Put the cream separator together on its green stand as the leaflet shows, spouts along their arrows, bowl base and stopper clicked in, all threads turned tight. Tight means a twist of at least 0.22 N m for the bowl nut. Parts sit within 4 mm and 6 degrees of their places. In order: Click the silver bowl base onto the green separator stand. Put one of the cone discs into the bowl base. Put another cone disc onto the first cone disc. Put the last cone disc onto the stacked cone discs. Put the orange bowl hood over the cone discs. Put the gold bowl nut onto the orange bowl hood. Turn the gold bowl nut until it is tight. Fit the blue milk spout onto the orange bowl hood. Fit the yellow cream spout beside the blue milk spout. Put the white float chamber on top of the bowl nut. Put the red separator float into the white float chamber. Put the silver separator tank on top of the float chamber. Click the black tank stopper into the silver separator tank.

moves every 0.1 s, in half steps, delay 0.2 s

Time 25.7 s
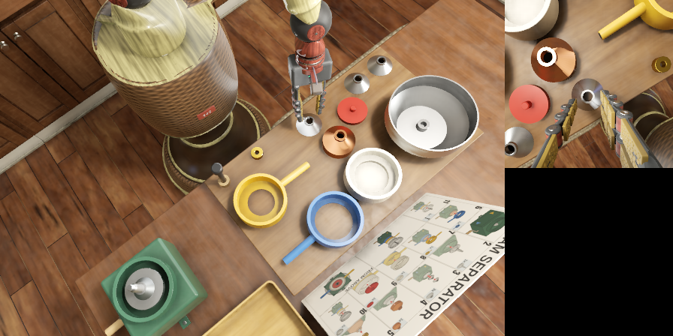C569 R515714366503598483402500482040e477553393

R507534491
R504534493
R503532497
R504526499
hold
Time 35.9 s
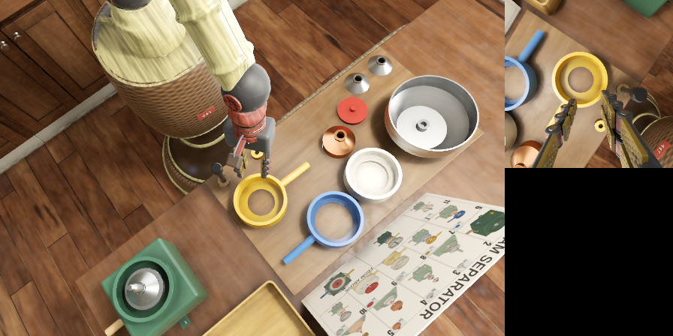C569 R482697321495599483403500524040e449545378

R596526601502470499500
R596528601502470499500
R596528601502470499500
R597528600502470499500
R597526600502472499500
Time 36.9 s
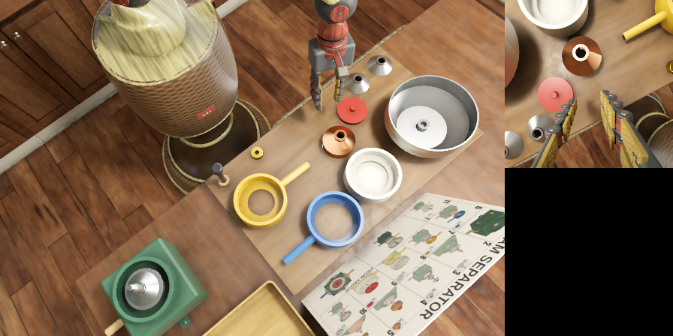C569 R529708373503598483404499474040e477552398

R585524584502474499500
R569520567502480499500
R549516547502486499500
R532510528502492499500
hold
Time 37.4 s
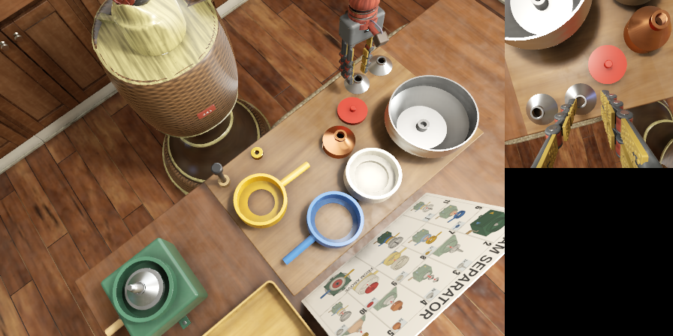C569 R548713395507598484411499454040e489559409

R506506502
hold
hold
hold
hold
R505514497e478494498
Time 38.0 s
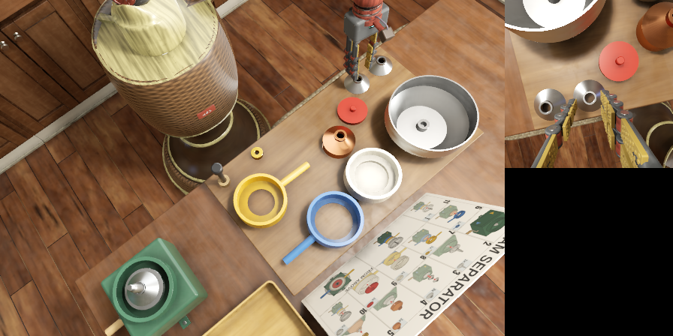C569 R550714398508599485412500452040e491561411

R504526495499498502500
R503536497
R505534497
R504534499
R502530499
R502518499
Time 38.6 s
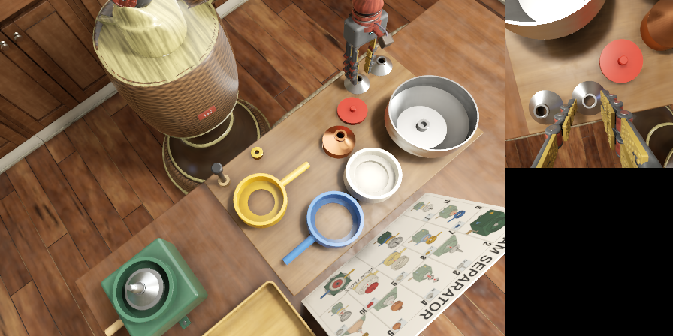C569 R551719397508599485413499451040e494565410

hold
R504502499
hold
hold
R504504499500500500477
hold
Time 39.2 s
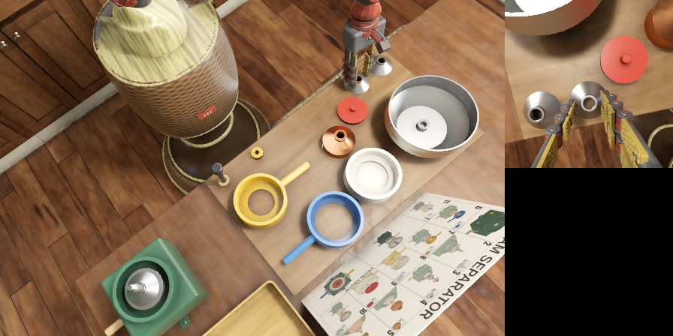C569 R551723397508599485413500451040e496567410

hold
hold
hold
hold
hold
hold
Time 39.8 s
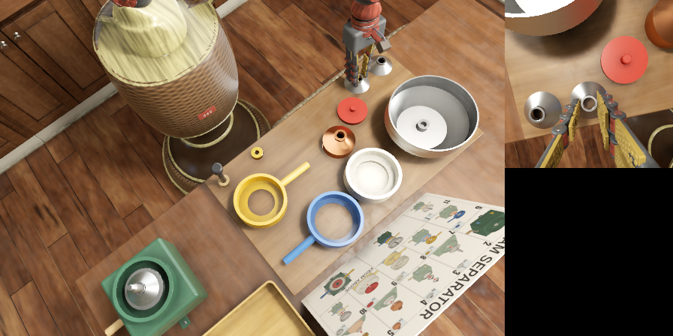C569 R551723397508599485413500451027e496567410

hold
hold
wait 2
R502484499
R498464493498502499500
R479448469498508499500
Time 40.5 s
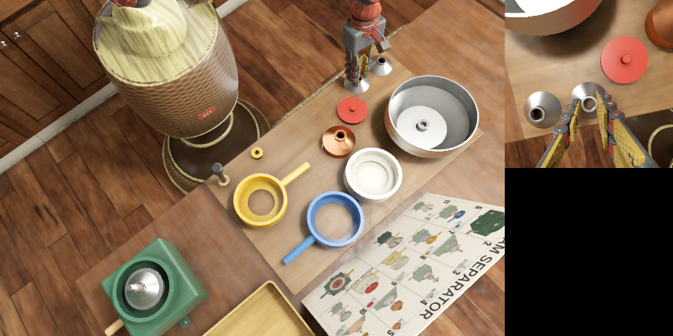C569 R551723397508599485413500451026e496567410

R450450442499516502500
R427454418501524502500
R417460404499528502500
R412466399499530502500
R412466399499530502500
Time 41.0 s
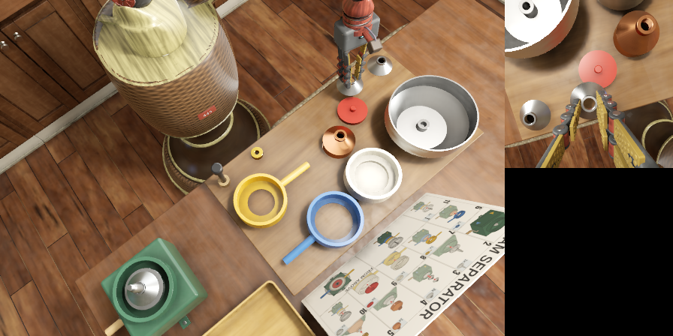C569 R542711387507599484408500460026e485558405

R412466399498530501500
R410468398497530503500
R410468398497530503500
R410468398497530503500
R412468399498530501500
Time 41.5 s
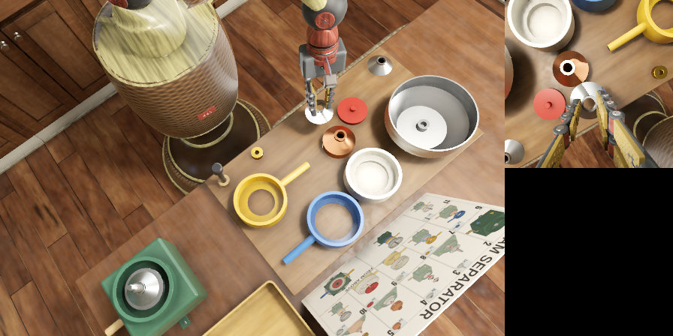C569 R518702361503599484401501484026e467549395

R412468397498530501500
R412466397499530504500
R410466398499530504500
R412468399497530503500
R412468397497530503500
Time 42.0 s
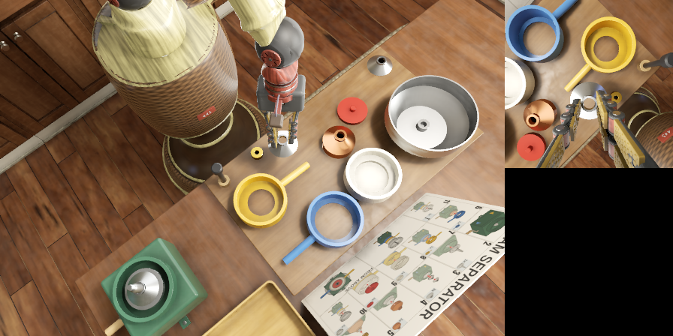C569 R495693335499599484401501510026e451543387

R413466395497530503500
R413466395499530504500
R411468396499530504500
R411466396498530501500
R411466394498530501500
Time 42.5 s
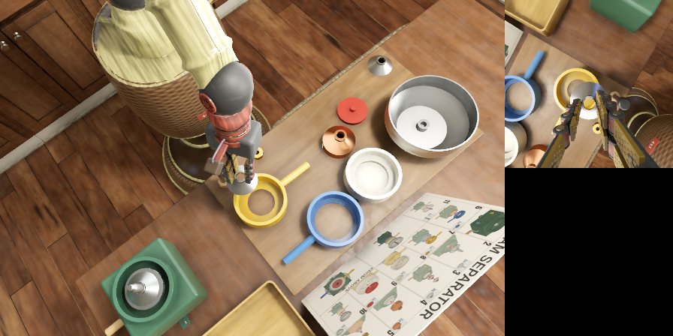C569 R472684309495599485406500535026e440542381

R411466394497530503500
R411468394499530504500
R413470395499530504500
R412474392499530502500
R412478392498530501500
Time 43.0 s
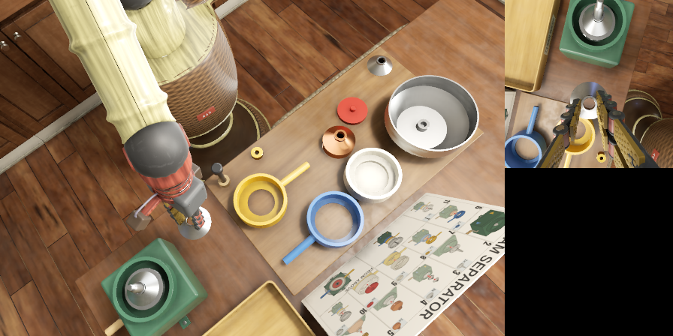C569 R448675283490599486419500558026e433544372

R417486402498528501500
R428494416497524503500
R449502436497518503500
R466506457499512502500
R487506478499506502500
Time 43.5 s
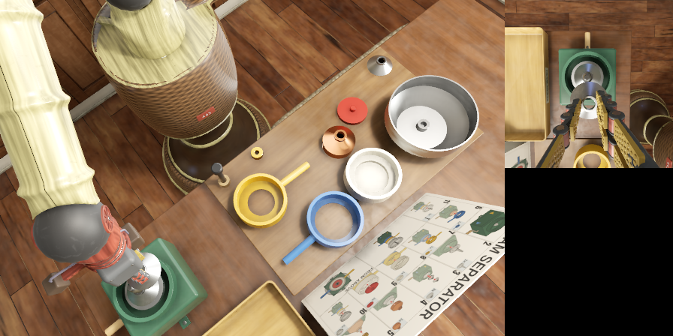C569 R426669258487599489435500576026e427550357

R498504491
hold
hold
hold
R499512498502500499500
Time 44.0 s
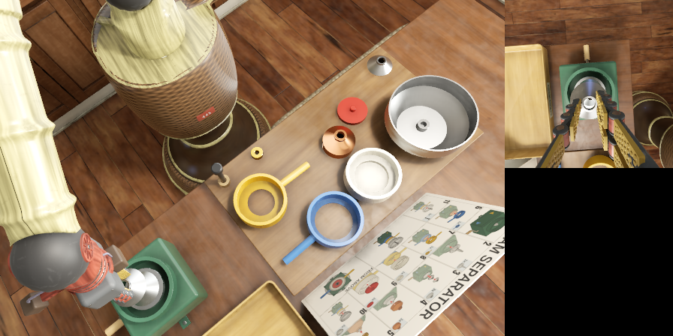C569 R421670253486598490440500580026e425552353

R497524497504500499500
R497536497
R501544498
R504550501500500500500
R504550501
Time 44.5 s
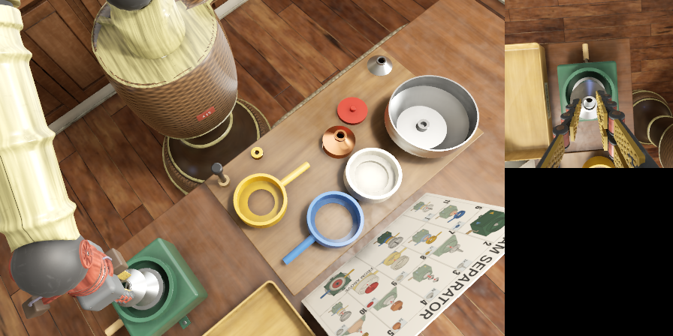C569 R420673252486599491440499580026e425554350

R504548501
R504546499
R504538499
R504528499
R504520501
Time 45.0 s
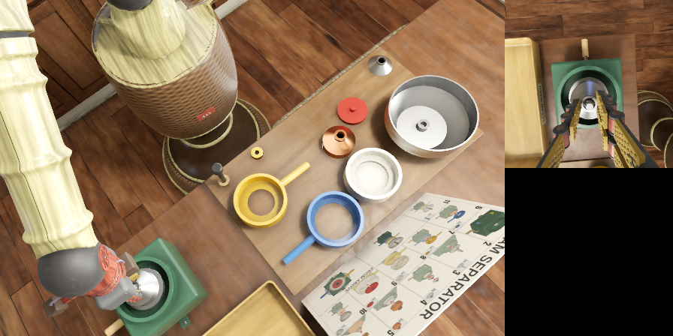C569 R420685252487599492440499580026e425558346

R504518501
hold
hold
R502502499500500500500
hold
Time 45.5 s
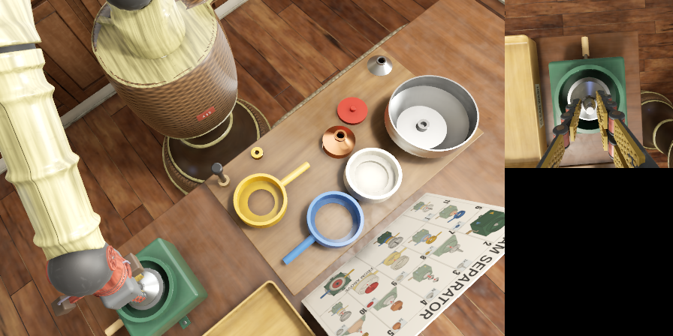C569 R420689252487599491439499580026e425560344

hold
hold
R504504501500500500515
hold
hold
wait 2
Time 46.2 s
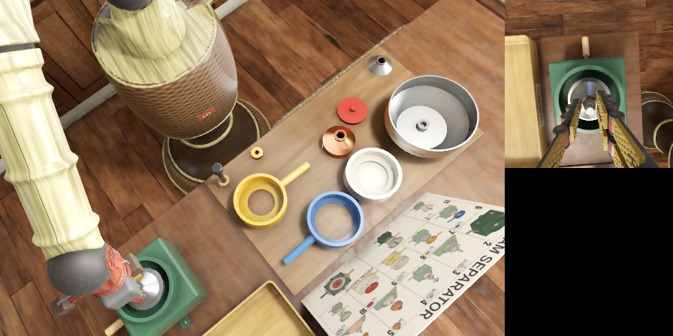C569 R420689252487599491439499580026e425560344

hold
hold
hold
R504500499
R506490502
R511476505502498501500
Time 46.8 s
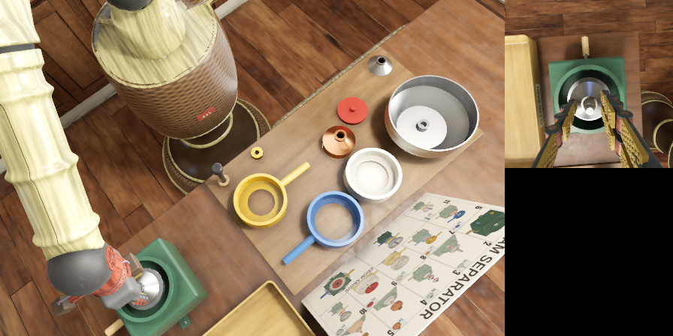C569 R420689252487599491439499580041e425560344

R530472527502492501500
R555480555500486500500
R579494582500478500500
R590506594500474500500
R595516597502472501500
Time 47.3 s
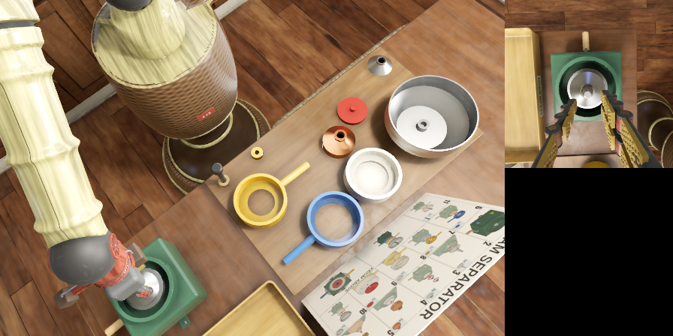C569 R425684257488599491436499576041e427555350

R595522597502474501500
R596522595502474501500
R595524597502472499500
R595524597501472498500
R596526597501472498500
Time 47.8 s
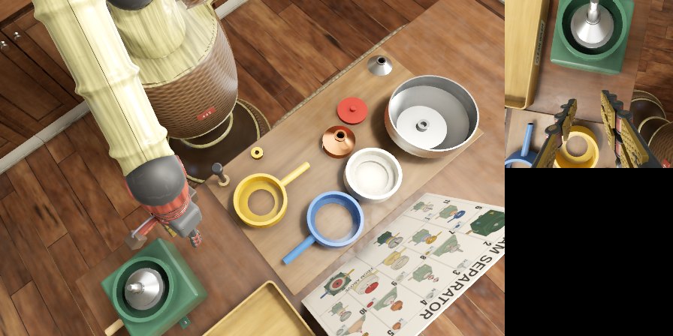C569 R448687282489599487420499560041e435548365

R595526597502472499500
R595526597502472499500
R596526597502472499500
R595526597502472499500
R595526597502472499500
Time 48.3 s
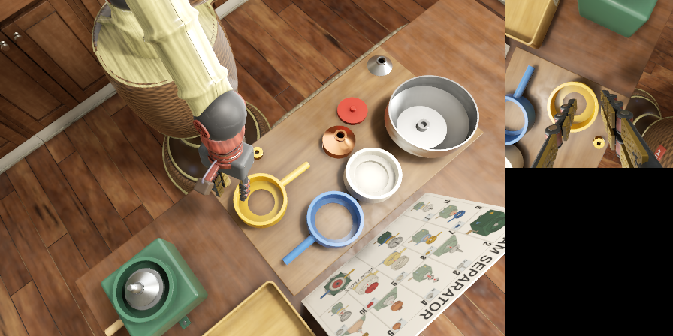C569 R471692307493599484408499538041e444546376

R596524595502472499500
R595526597502472499500
R595526597502474499500
R595526597502474499500
R596526595502472499500
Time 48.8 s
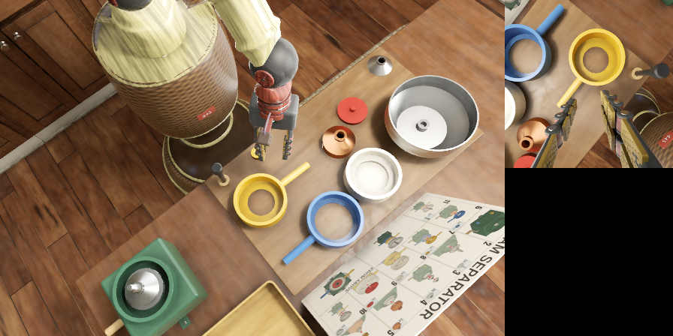C569 R494697332496598483401499515041e454547385

R596526595502472499500
R598526596502472499500
R598526596503472497500
R598526596503472497500
R598526596502472499500
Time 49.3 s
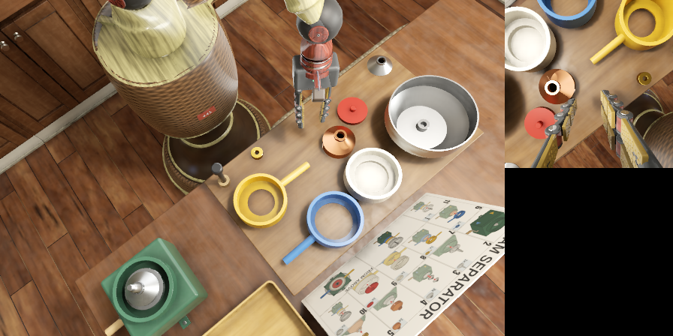C569 R518702357500598482400499492041e467551394

R600526596502472499500
R600526596502472499500
R598524596502472499500
R598524596502472499500
R598526596502472499500
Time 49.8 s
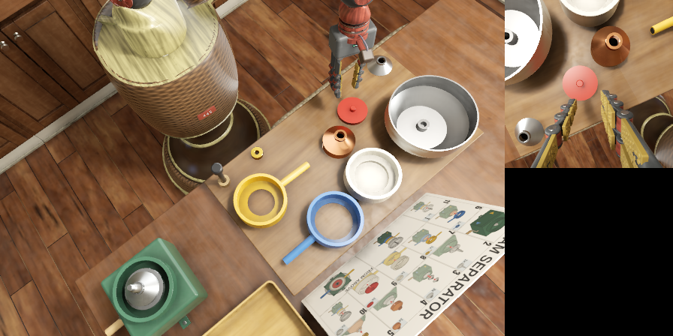C569 R541708382504598483405499468041e482558404

R592526588502474499500
R581522576502478499500
R563518557503484497500
R545514540503488497500
R526510520
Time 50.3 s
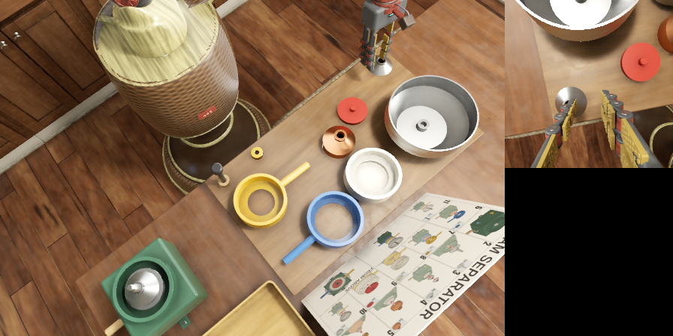C569 R563713405508598485415498448041e495567415

hold
R506504500500500500500
R504504499
hold
R502508501
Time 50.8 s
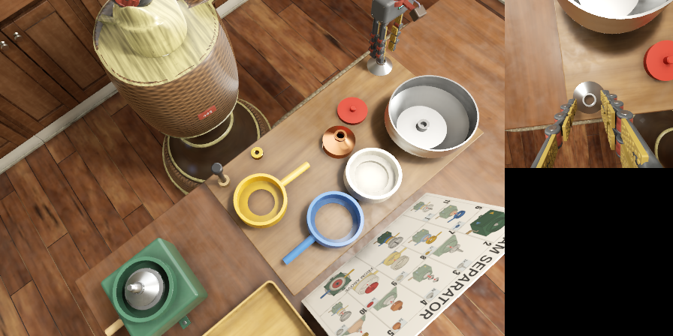C569 R568715411510599486418500443041e497570418

R502516501
R502528501500498500500
R504534499
R504534499
R502532499
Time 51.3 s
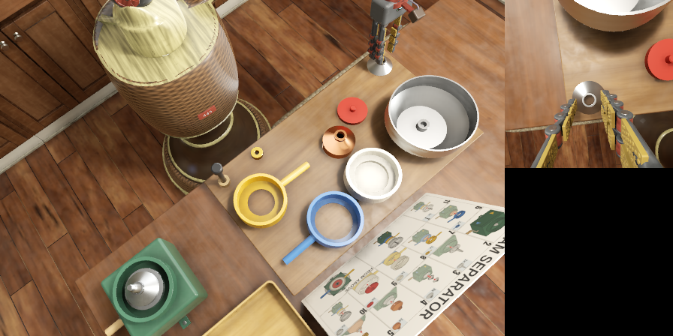C569 R568717411510598486418500443041e499571418

R502524499
R504514499
hold
R502504501
hold
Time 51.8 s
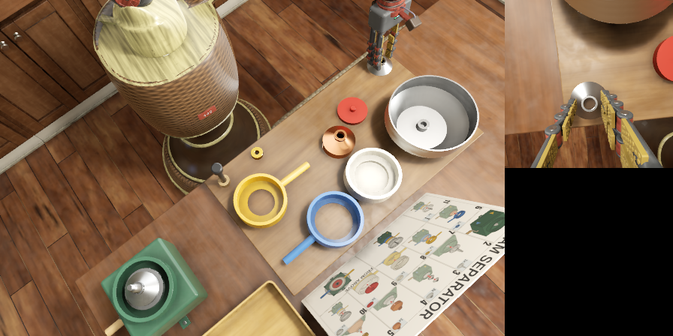C569 R568723411510598486418500442041e501575418

hold
hold
R504504499500500500477
hold
hold
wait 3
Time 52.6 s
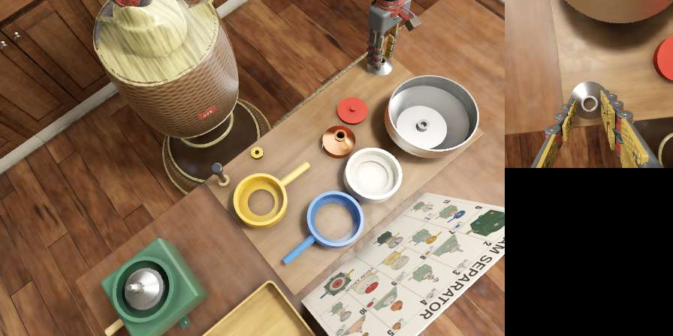C569 R568723411510598486418500442039e501575418

hold
R502506499
hold
hold
hold
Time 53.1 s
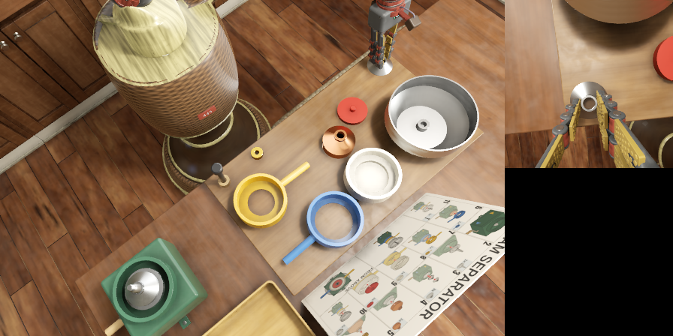C569 R568723411510598486418500442026e501575418

hold
R502486499
R498468493499502502500
R479454471500508500500
R451458445499516502500
R429462420500522500500
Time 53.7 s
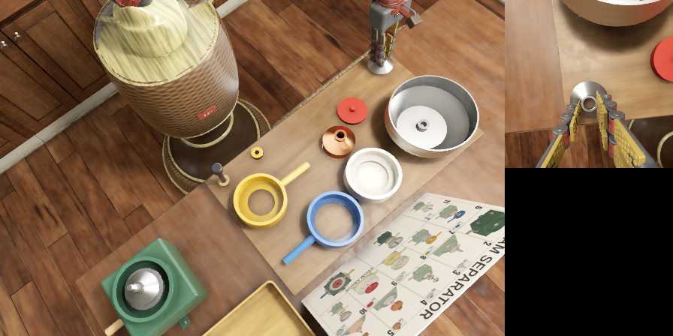C569 R568720411510598486418500443026e499572418

R417466409499526502500
R413470403499528502500
R411472403499528504500
R411472403499528504500
R411472403499528502500
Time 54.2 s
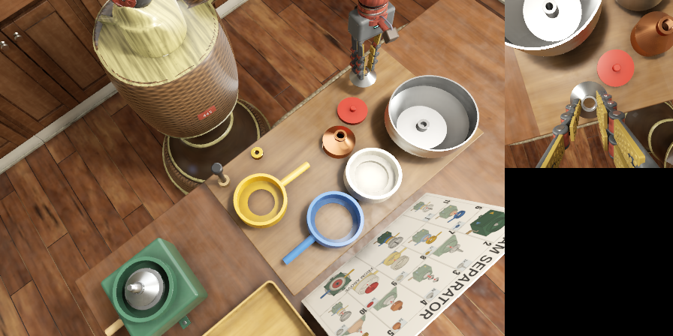C569 R550709391508598485409501459026e486560408

R411472401498528501500
R411472401497528503500
R411472401497528503500
R411472403499528504500
R411472403499528502500
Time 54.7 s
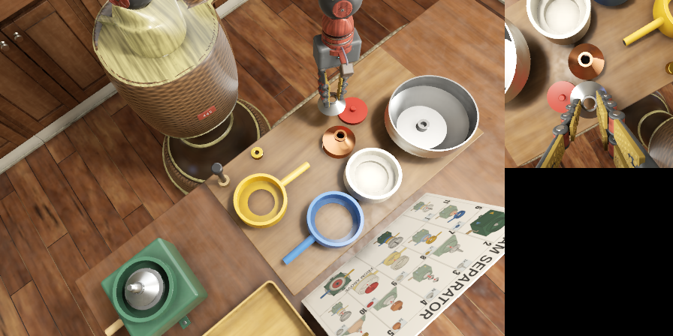C569 R527701366504599484402501482026e469551398

R411472401498528501500
R411470401497528503500
R413470401497528503500
R413470401499528504500
R414472399499528504500
